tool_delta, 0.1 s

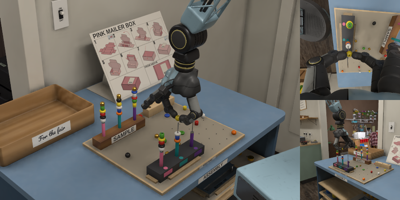R 94 732 1202, -6 100 4, -72 -8 69, 12, tips 0 -20 158, 30 113 166, 0 15 160, -30 111 167. Camera 919, 1 49 87, 100 -1 0

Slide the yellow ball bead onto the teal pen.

R500500502500500500488t500502499i500500500m500497498r500500500
